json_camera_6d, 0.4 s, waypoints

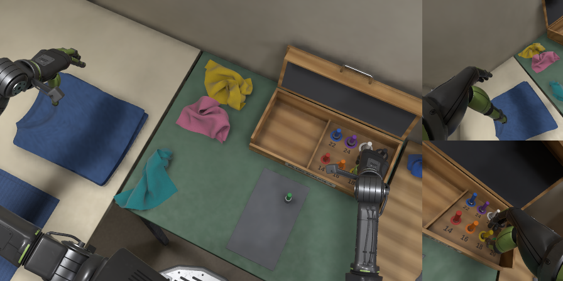R 421 82 1499, 1 29 96, 44 -86 26, 25, tips 15 27 124, 24 67 125, 7 67 125, -10 41 65, -21 39 60. L -352 -144 1292, 5 35 94, -45 85 -29, 96, tips 15 12 123, 21 -106 124, 4 -106 125, -13 -107 122, -28 -104 102. Base. Camera 2371, -4 -35 -94
{"right": {"position": [0.421, 0.082, 1.499], "rotation": [-0.898, -0.417, 0.140, 0.439, -0.860, 0.259], "gripper": 0.025, "thumb": [0.015, 0.027, 0.124], "index": [0.024, 0.067, 0.125], "middle": [0.007, 0.067, 0.125], "ring": [-0.010, 0.041, 0.065], "little": [-0.021, 0.039, 0.060]}, "left": {"position": [-0.352, -0.144, 1.292], "rotation": [0.894, 0.404, -0.194, -0.446, 0.845, -0.294], "gripper": 0.096, "thumb": [0.015, 0.012, 0.123], "index": [0.021, -0.106, 0.124], "middle": [0.004, -0.106, 0.125], "ring": [-0.013, -0.107, 0.122], "little": [-0.028, -0.104, 0.102]}, "base": [0.000, 0.000, 0.000]}

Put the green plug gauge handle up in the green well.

{"right": {"position": [0.410, 0.077, 1.469], "rotation": [-0.900, -0.412, 0.142, 0.435, -0.862, 0.260], "gripper": 0.032, "thumb": [0.015, 0.023, 0.124], "index": [0.024, 0.070, 0.125], "middle": [0.007, 0.070, 0.125], "ring": [-0.010, 0.040, 0.066], "little": [-0.021, 0.039, 0.060]}, "left": {"position": [-0.352, -0.144, 1.292], "rotation": [0.894, 0.404, -0.195, -0.446, 0.845, -0.294], "gripper": 0.096, "thumb": [0.015, 0.012, 0.123], "index": [0.021, -0.106, 0.124], "middle": [0.004, -0.106, 0.125], "ring": [-0.013, -0.107, 0.122], "little": [-0.028, -0.104, 0.102]}, "base": [0.000, 0.000, 0.000]}
